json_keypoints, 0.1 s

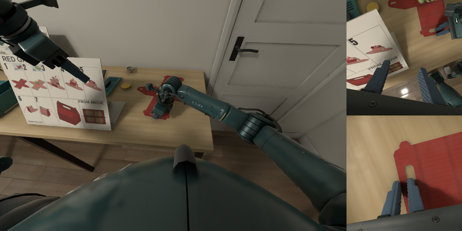R 470 123 16, 9 41 -91, 97 -22 0, 13. L 397 310 278, 36 -10 -93, -58 -80 -14, 50. Base. Head 5 50. Camera 106 6 461, 64 5 -77, 8 -100 0
{"right": {"points": [458.1, 73.7, 124.7, 453.6, 126.2, 15.7, 485.5, 118.9, 15.8]}, "left": {"points": [353.6, 322.1, 389.5, 376.4, 281.7, 273.4, 417.4, 337.9, 283.1]}, "base": [0.0, 0.0, 0.000], "head": [0.079, 0.879]}

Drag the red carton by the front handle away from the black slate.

{"right": {"points": [433.4, 56.9, 124.9, 429.2, 108.9, 15.8, 457.8, 103.1, 15.9]}, "left": {"points": [353.5, 322.1, 389.3, 376.4, 281.8, 273.2, 417.3, 338.1, 282.9]}, "head": [0.077, 0.878]}
